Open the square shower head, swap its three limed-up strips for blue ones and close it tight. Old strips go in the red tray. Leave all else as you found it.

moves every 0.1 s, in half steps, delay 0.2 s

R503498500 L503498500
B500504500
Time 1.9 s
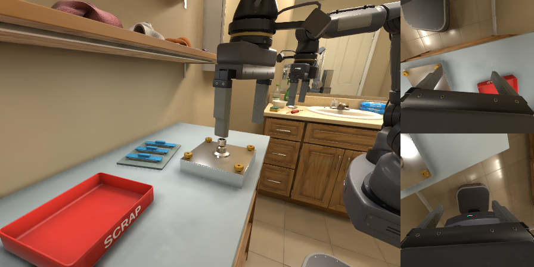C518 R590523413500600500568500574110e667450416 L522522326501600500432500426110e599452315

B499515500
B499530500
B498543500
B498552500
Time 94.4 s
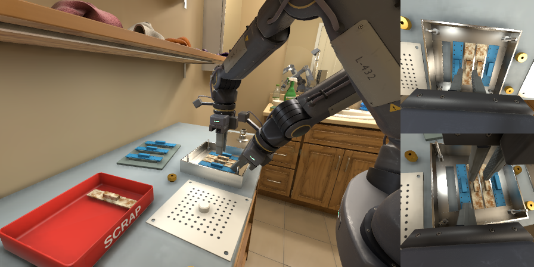C518 R531569376457580542549481585000e614472333 L523561388500600500544500590020e543466322

hold
L500518500
L503534500
L502536499
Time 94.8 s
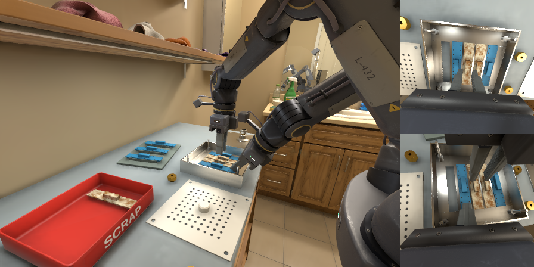C518 R531569376457580542549481585000e614472333 L522562388500600500544500590020e543467322

L500528500
L500520500
L503514500
L502506499
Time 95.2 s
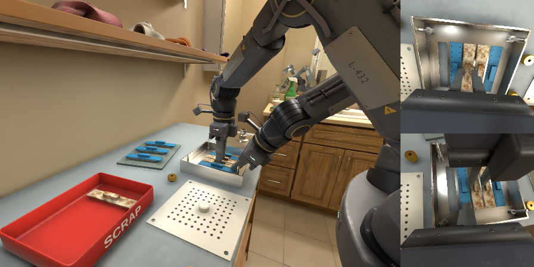C518 R531569376457580542549481585000e614472333 L523569388500600500544500590020e541469324

hold
hold
L501498502500500500480
L501500502e506498505
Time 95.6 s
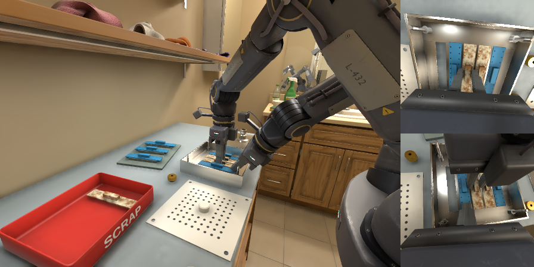C518 R531569376457580542549481585000e614472333 L523570388500600500544500590020e541469324

Le506496505
hold
hold
hold
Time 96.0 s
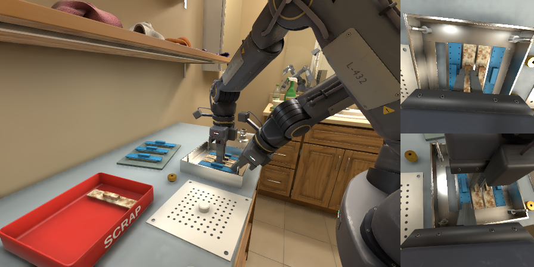C518 R531569376457580542549481585000e614472333 L523570388500600500544500590011e542469325

L500492500
L500486500
L500480500
L500474500
L503474500
L503484498
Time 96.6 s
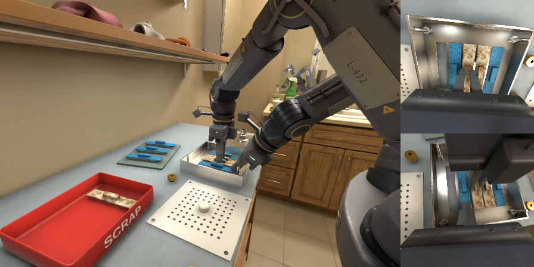C518 R531569376457580542549481585000e614472333 L522567388500600500544500590011e542468324

L502494499
hold
hold
L492482503
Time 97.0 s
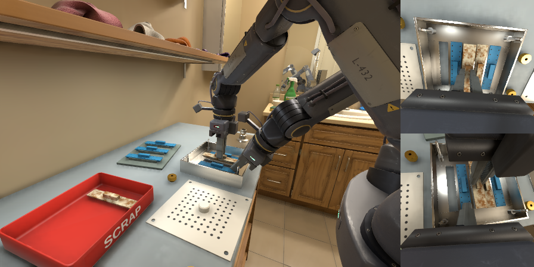C518 R531569376457580542549481585000e614472333 L523565388500600500544500590011e543467323

L481466504
L457458492502500506500
L438460473503500510500
L417468451505498514500
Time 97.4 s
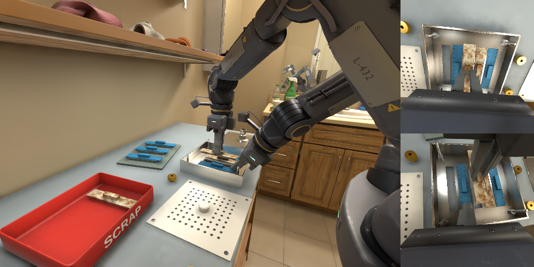C518 R531569376457580542549482585000e614472333 L518560388499600501544500590011e543466321

L408480436506498515500
L404488429506498518500
L404490429506498518500
L406492430506496515500
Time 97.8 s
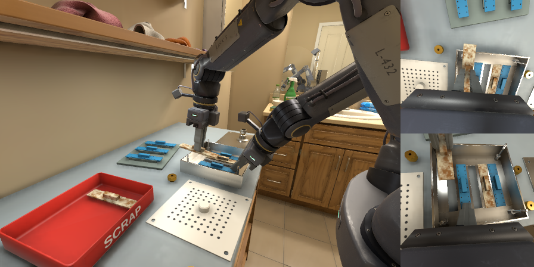C518 R531569376457580542549481585000e614472333 L498555375487599505543501590011e542464311

L405492428506496515500
L405492428505496514500
L409496430503496508500
L408506426501496502500
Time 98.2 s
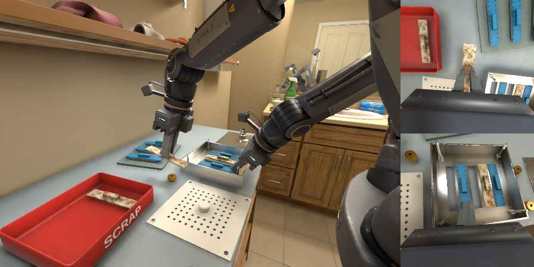C518 R531569376457580542549481585000e614472333 L478553359477597508540502592011e540464302

L418520429498496494500
L428538426495494484500
L440554428492494476500
L456554440492494476500
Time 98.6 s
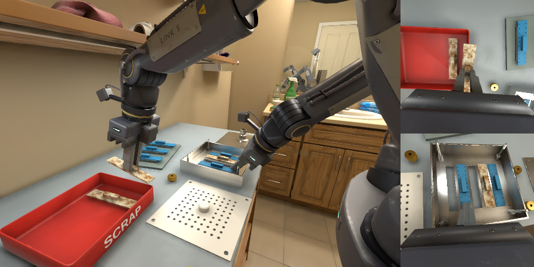C518 R531569376457580542549481585000e614472333 L459558343482598507537500593011e531472299

L470544455492496479500e448570493
L481532467492496486500e458562484
L486534473495496489519e468552484
L495514489e484526492
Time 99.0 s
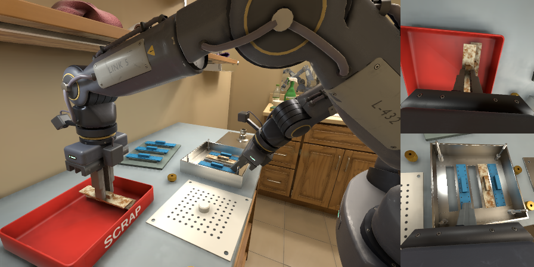C518 R531569376457580542549481585000e614472333 L452568332498600501534500594011e520487298

hold
L501498502
hold
hold
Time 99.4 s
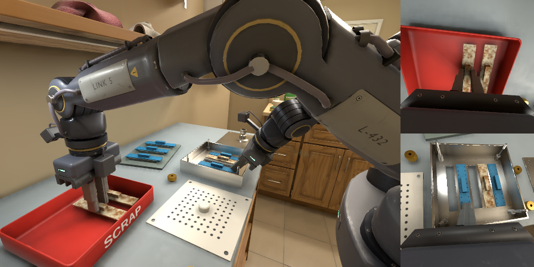C518 R531569376457580542549481585000e614472333 L451570330500600500533500594029e518490296

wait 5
L503496500
hold
hold
hold
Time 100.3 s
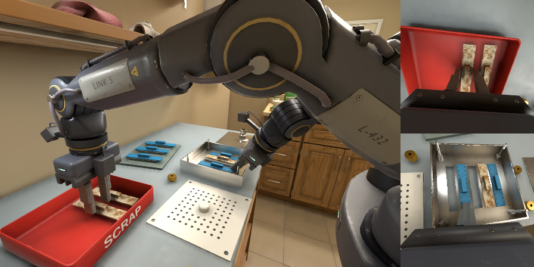C518 R531569376457580542549481585000e614472333 L451569331500600500533500594030e518490296

L503478500
L509458506
L534452530500502500500
L563460553500504500500
L585474572500504500500
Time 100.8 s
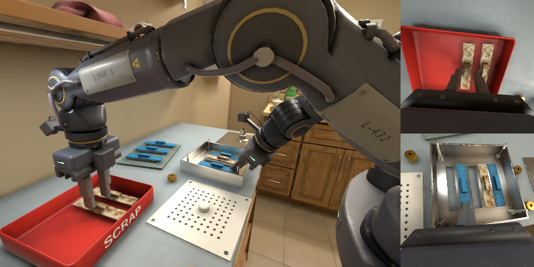C518 R531569376457580542549481585000e614472333 L452564332500600500533500594030e521486297

L595492579499504498500
L596502581499504498500
L599502584500504500500
L597500582500504500500
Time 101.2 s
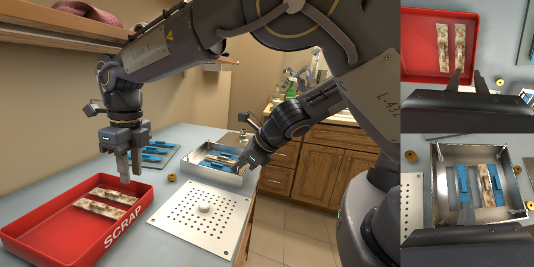C518 R531569376457580542549481585000e614472333 L470560347500600500536500593030e528476300

L600502583502506499500
L599502581
L595502579500504500490
L597502582500504500500
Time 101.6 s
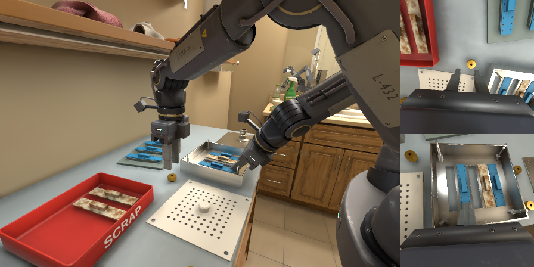C518 R531569376457580542549481585000e614472333 L491560365500600500539500592030e533471306

L597502582499504498500
L595502579499504498500
L588502572502504499500
L571500560502504499500
